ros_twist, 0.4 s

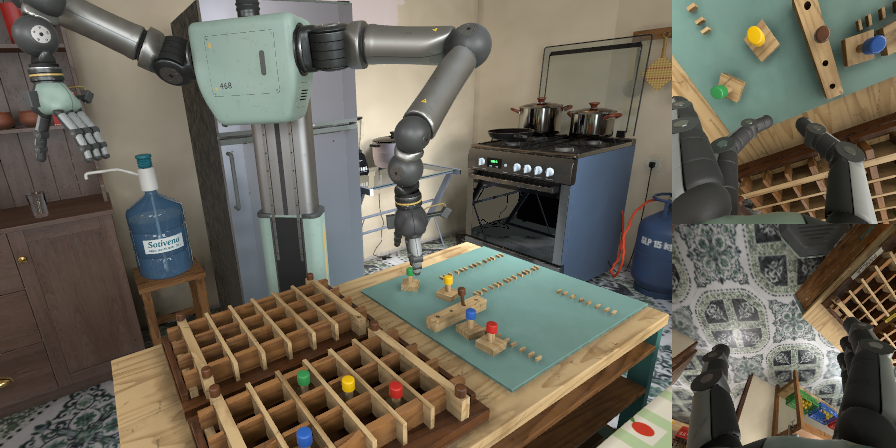R 484 -268 442, 0 0 -100, 0 100 0, 126, tips 0 -75 145, 23 74 147, 0 74 147, -23 74 147. L 307 461 132, -7 8 -99, 96 26 -5, 26, tips 0 23 145, 23 -100 131, 0 -21 147, -23 -103 129. Base. Camera 1210 512 542, -92 -24 -32, -23 97 -6

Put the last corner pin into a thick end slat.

right_twist: {linear: {x: 0.000, y: 0.001, z: 0.000}, angular: {x: 0.00, y: 0.00, z: 0.00}}
right_gripper: {position: 0.126}
right_thumb: {thumb_x: 0.000, thumb_y: 0.000, thumb_z: 0.000}
right_index: {index_x: 0.000, index_y: 0.000, index_z: 0.000}
right_middle: {middle_x: 0.000, middle_y: 0.000, middle_z: 0.000}
right_ring: {ring_x: 0.000, ring_y: 0.000, ring_z: 0.000}
left_twist: {linear: {x: 0.019, y: 0.213, z: -0.031}, angular: {x: 0.09, y: -0.02, z: 0.17}}
left_gripper: {position: 0.026}
left_thumb: {thumb_x: 0.000, thumb_y: 0.000, thumb_z: 0.000}
left_index: {index_x: 0.000, index_y: 0.000, index_z: 0.000}
left_middle: {middle_x: 0.000, middle_y: 0.000, middle_z: 0.000}
left_ring: {ring_x: 0.000, ring_y: 0.000, ring_z: 0.000}
cmd_vel: {linear: {x: 0.000, y: 0.000}, angular: {z: 0.000}}
